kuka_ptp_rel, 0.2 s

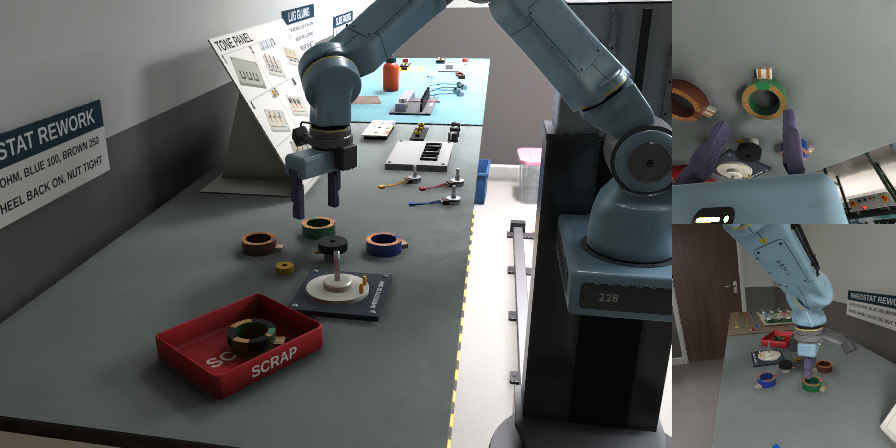R joints 91 37 36 94 -44 66 -121, 267 -494 53, -1 -1 -100, -85 53 0, 64. Torso joints 430. Camera 1278 -254 405, -91 -21 -35, -22 98 -2

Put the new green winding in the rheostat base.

PTP_REL {A1 0.86, A2 -0.23, A3 0.07, A4 0.46, A5 0.78, A6 -0.42, A7 0.04}
